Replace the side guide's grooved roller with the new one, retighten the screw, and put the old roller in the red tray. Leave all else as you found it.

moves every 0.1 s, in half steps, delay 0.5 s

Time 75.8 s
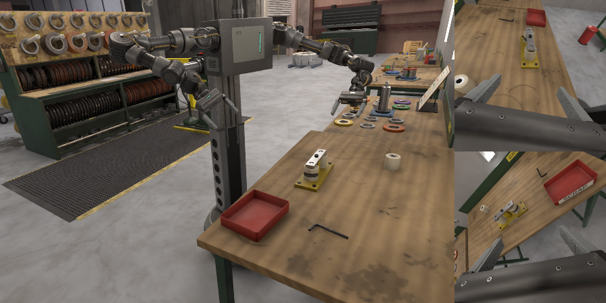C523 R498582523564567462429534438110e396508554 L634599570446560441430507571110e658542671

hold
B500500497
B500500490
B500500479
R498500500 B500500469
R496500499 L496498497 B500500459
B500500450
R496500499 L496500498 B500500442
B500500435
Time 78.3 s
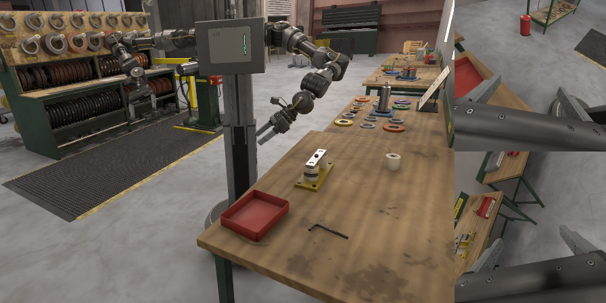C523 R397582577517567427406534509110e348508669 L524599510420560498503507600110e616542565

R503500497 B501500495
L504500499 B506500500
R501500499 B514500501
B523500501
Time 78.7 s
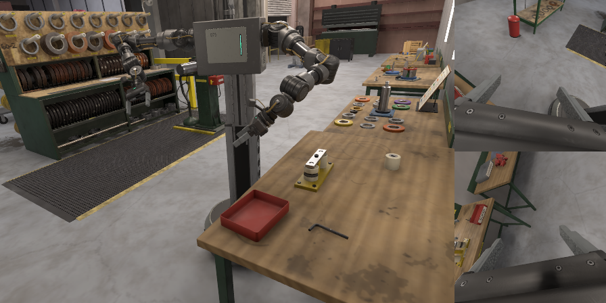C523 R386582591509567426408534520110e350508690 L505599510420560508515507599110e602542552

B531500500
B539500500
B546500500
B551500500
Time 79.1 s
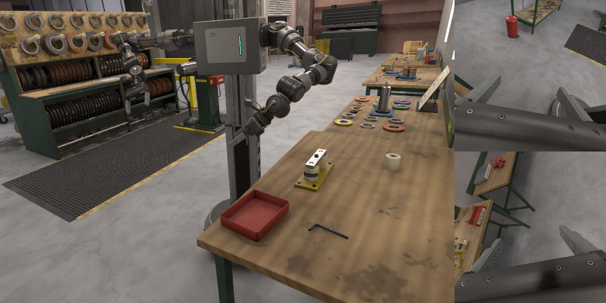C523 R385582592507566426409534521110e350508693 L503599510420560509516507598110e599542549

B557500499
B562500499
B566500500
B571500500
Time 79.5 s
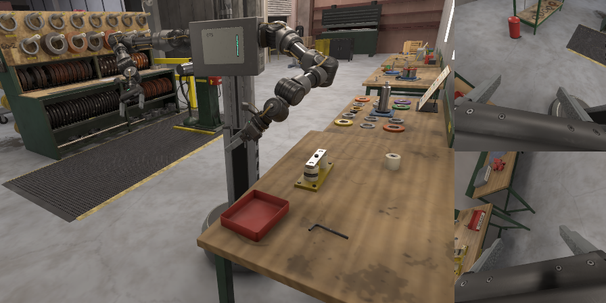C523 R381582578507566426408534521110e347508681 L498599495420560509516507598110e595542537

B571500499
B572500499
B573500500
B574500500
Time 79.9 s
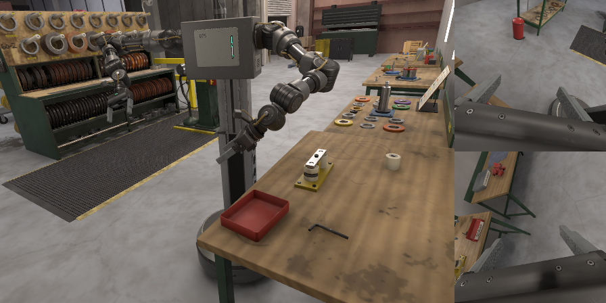C523 R375582558507566426408534522110e340508659 L492599476420560509516507598110e588542515

B572500499
B570500499
B567500500
B562500500
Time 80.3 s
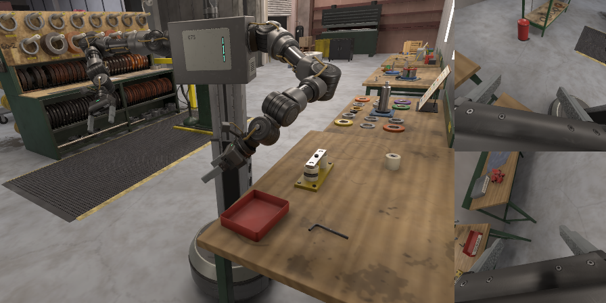C523 R365582525507567426409534522110e331508631 L482600443420560509517507598110e579542486

B557500500
B551500499
B545500500
B538500500
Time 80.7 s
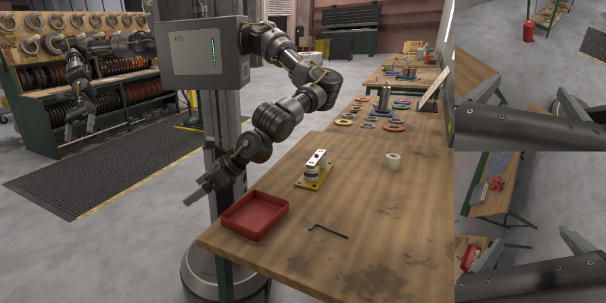C523 R355582497507567426409534522110e322508602 L472600414421560509517507598110e570542457

B531500500
B523500499
B515500500
hold
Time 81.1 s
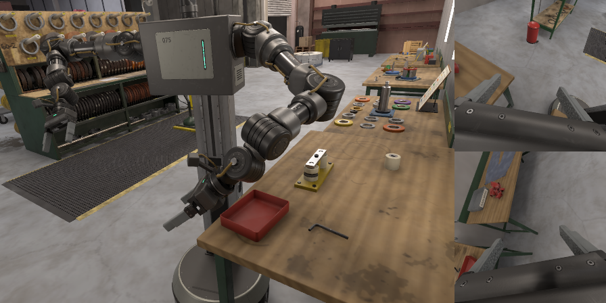C523 R348582475507567426409534522110e314508579 L465600392421560510517507598110e563542433

B501500503
B499500509
B500500517
B500500525
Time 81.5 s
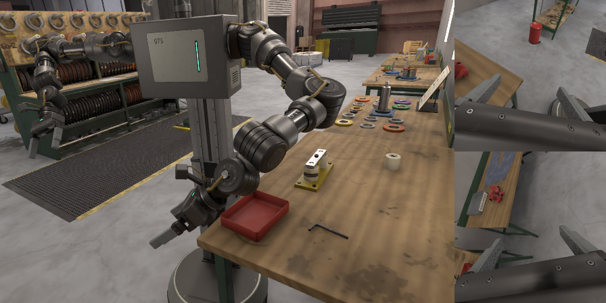C523 R345583463507567426409534522110e310508566 L461600380421560510517507598110e558542420

R502502493 B500500532
L503502497 B500500540
B500500546
B500500552
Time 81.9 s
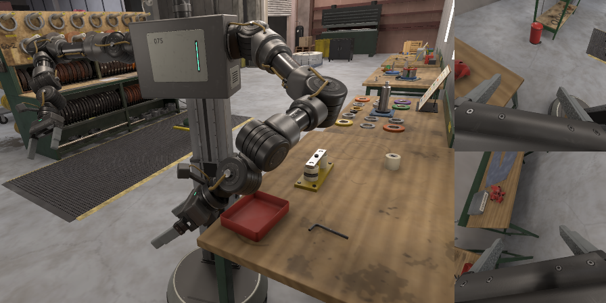C523 R346582461508566426408534520110e310508563 L464599380420560508515507599110e559542420

R503498501 L502498503 B500500557
L503500501 B500500563
B500500568
B500500573
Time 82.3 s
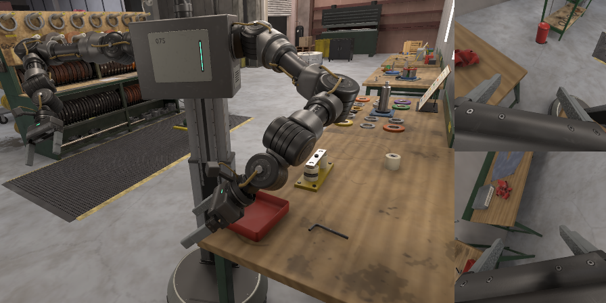C523 R354583449516567427407534511110e308509548 L480600380420560500505507600110e569542428

B500500577
B500500579
B500500583
L502500501 B500500585
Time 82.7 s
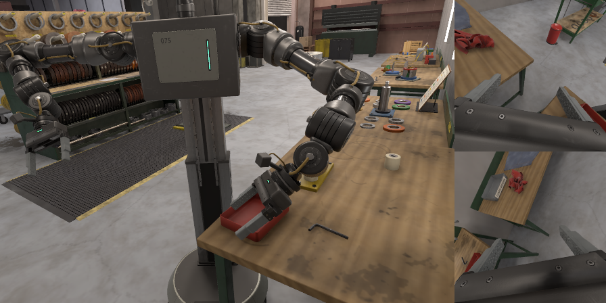C523 R371582430528567431406534495110e308509522 L507599384421560487488507599110e586542446

B500500587
R502498500 B500500588
B500500588
L500498502 B500500586
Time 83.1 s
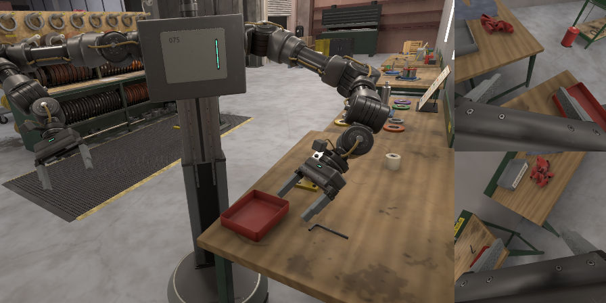C523 R394582413541567438409534477110e316509487 L536600394425560471469507595110e603542474

B500500586
B500500584
B500500583
L500500500 B500500578
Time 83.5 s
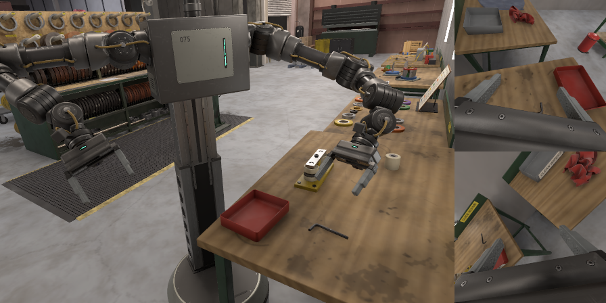C523 R428582398555567450418534455110e334509450 L570600416435560454446507584110e615542510

B500500575
R497500501 B500500571
B500500566
B500500560
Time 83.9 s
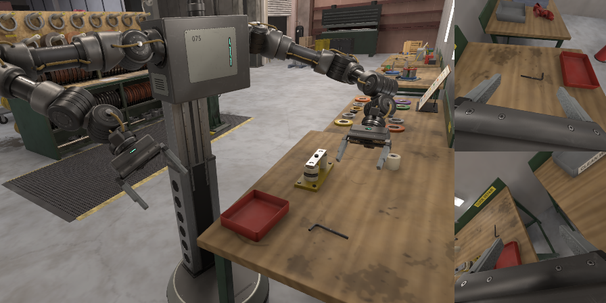C523 R464582393566567465431534436110e360509419 L597599445448560439427507568110e617542547

R498500499 B500500556
L498500499 B500500550
R498500499 L499500497 B500500543
B500500536
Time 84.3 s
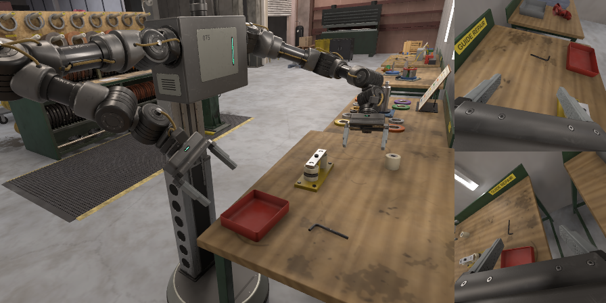C523 R500582396572567482449534421110e389509398 L616600479465560428413507548110e612542580

B500500529
B500500522
R498500499 L498498499 B500500514
R497500497 L498498496 B500500507
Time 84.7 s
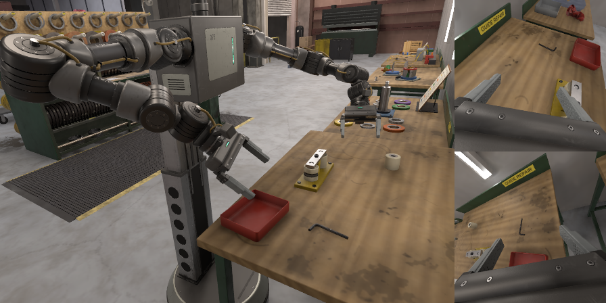C523 R520582402574567493461534414110e413509386 L623600501476560424407507535110e603542603

hold
L499500499
hold
hold
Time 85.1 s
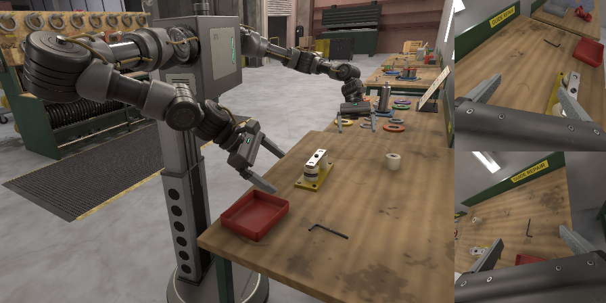C523 R532582407575567500469534411110e427509382 L626600515483560422404507526110e596542614

hold
hold
R500502500503502500500
R501506499507506501500
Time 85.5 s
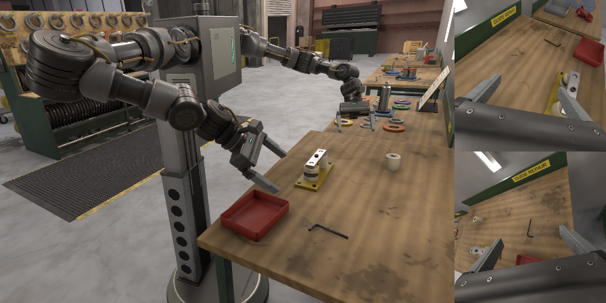C523 R533582407575567500470534411110e429508382 L626599516484560422404507525110e595542616

R504510498511510502500
R507512498517512502500
R510518498521516501500
R511522500524520503500
R513526501528522505500
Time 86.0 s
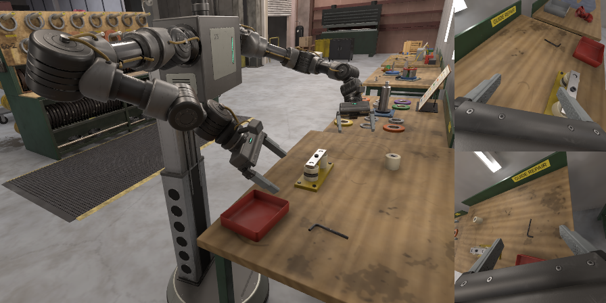C523 R533582407575567500470535411110e429509382 L626599516484560422404507526110e595542616

R516526501533526506500
R518530501537530507500
R521532503541532508500e525534496
R524534506544534508500e531532496
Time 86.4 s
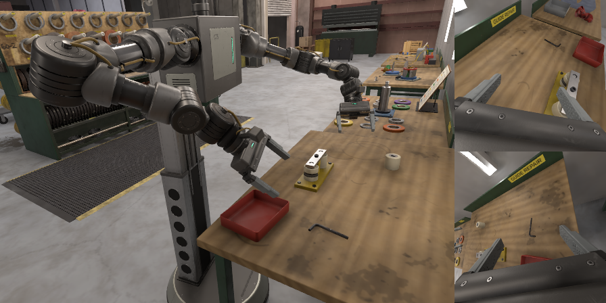C523 R534585407574567502462544418110e430512381 L626599516484560422404507526110e595542616

R527536509547536511500
R529540513549538515500
R533538514549540515500e545542498
R536536517550544516500e551536498
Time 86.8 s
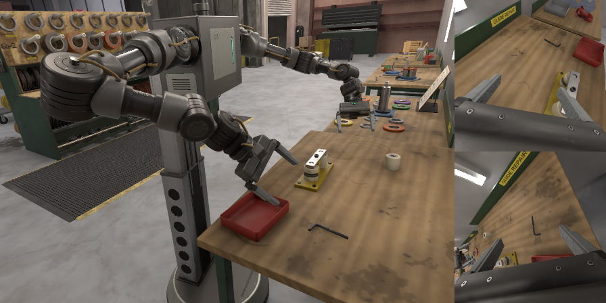C523 R537590407572569504449556435110e433519381 L626599516484560422404507526110e595542616

R538534521552546521500e558534499
R539534522552546523500e562532500
R542532525551548525500e567530502
R544528527549548526500e568526503
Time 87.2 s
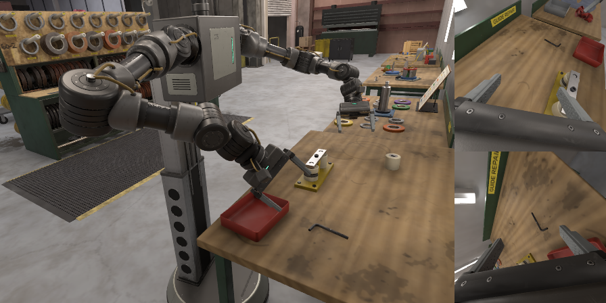C523 R543598408568573510431568475110e439527380 L626599516484560422404507526110e595542616

R545524528548550528500e574522506
R545520528545552531500e578516507
R544516527542552534500e584510509
R544510527538552535500e584500509
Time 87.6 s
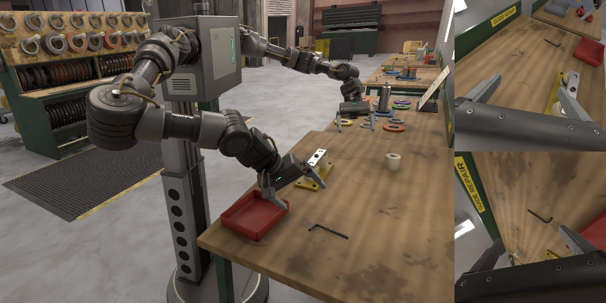C523 R550605412562577516422559521110e451534380 L626599516484560422404507525110e595542616

R541508527534552534500e581498512
R539504525530554536500e584492515
R533504523526554537500e584488518
R529500519520552537500e583480519
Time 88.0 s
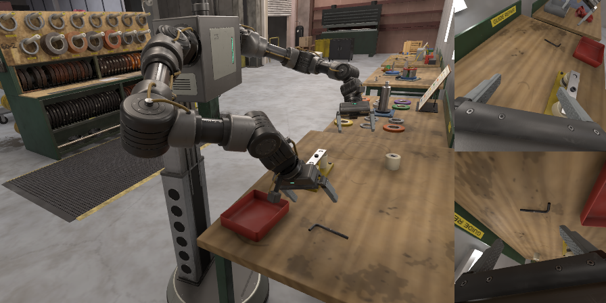C523 R558610417555580522426534559110e465539381 L626599516484560422404507525110e595542616

R523498516516552539500e579476521
R520496511510552536500e579472524
R516494506506552535500e575468525
R514490502501550534500e570466527
